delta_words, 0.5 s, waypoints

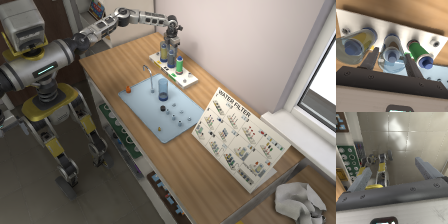R -608 813 582, 0 100 0, -67 0 -74, 110. L 25 966 1391, 0 100 0, 58 0 -81, 63. Base. Camera 1111, 0 74 67, 100 0 0

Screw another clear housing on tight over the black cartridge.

R right 0 L right 0 ccw 63 B500500500
